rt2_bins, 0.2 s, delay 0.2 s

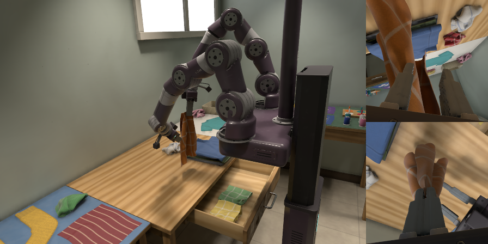R 416 -81 1129, 12 6 -99, -65 76 -4, 3. L 463 -14 1016, 16 -78 -61, 90 -14 42, 38. Base. Camera -225 917 1485, 53 -78 -32, -84 -54 -7

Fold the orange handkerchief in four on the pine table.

0 128 128 128 128 128 128 255 128 128 128 128 128 128 152 128 128 128
